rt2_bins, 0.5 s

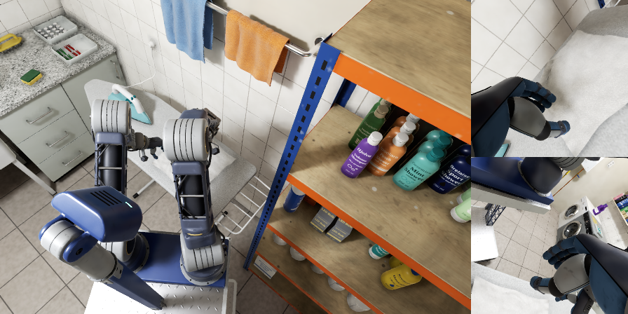R 529 -24 1150, 0 0 -100, -56 83 0, 33, tips 13 18 104, 17 63 105, 3 65 105, -10 64 102. L 671 127 991, -6 -8 -100, -75 66 -1, 35, tips 13 -16 105, 18 -63 105, 4 -63 106, -10 -64 102. Camera -32 -202 2106, 54 -1 -84, 7 -100 6

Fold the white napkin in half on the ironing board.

0 125 115 34 128 128 186 146 128 127 128 128 128 128 128 126 128 128 128 128 137 152 85 141 118 119 147 128 128 128 128 128 128 128 128 128 128 128 128
